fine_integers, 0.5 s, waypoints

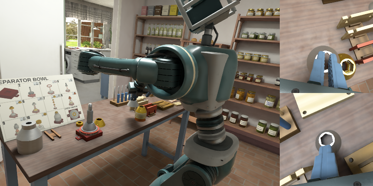R 510 -304 86, 56 -18 -81, -30 -95 0, 0. L 407 -34 140, 50 -27 -82, -48 -88 0, 9. Base. Camera -257 727 470, 61 -74 -28, -75 -65 10
50955,-30421,8558,28714,-4407,9217,0,40663,-3414,14009,27734,-7165,8770,855,0,0,0

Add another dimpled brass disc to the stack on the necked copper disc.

50944,-30432,8565,28700,-4426,9247,355,38218,-8252,12517,27741,-7140,8661,1100,7,0,-1
